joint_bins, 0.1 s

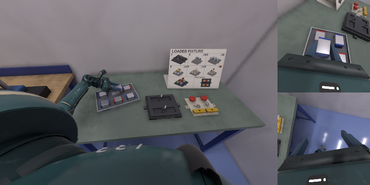R joints 117 -2 71 142 84 90 -112, 177 -486 340, 38 -25 -89, -55 -83 0, 110. L joints 13 42 2 70 -86 64 -74, 533 402 71, 60 -60 -53, -71 -71 -1, 40. Torso joints 485. Base. Head 25 46. Camera 102 34 574, 63 30 -72, 42 -91 0

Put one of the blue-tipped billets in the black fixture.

128 128 128 128 128 128 128 255 130 124 123 138 118 125 140 65 128 128 128 128 128 128
